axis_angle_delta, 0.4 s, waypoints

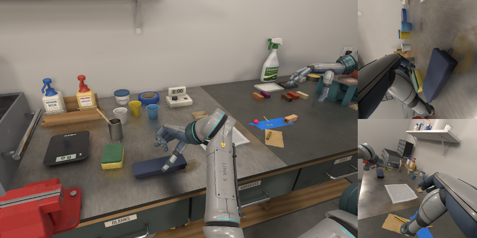R 514 82 200, -16 48 -86, 49 79 36, 93, tips 15 -10 122, 21 103 119, 4 105 123, -13 105 119, -28 101 98. L 391 599 58, -15 71 -69, -98 -21 -1, 65, tips 15 10 122, 16 -104 118, 6 -36 87, -9 -32 78, -18 -32 70. Camera -140 602 496, 86 -10 -50, -11 -99 0

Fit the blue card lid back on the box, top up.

right position: 0.0 0.0 0.0
left position: -1.1 -1.4 5.0; rotation: 0.01 0.85 0.52 0.1; thumb: 0.0 0.0 0.0; index: 0.0 0.0 0.0; middle: 0.0 0.0 0.0; ring: 0.0 0.0 -0.1; little: 0.1 0.0 0.1
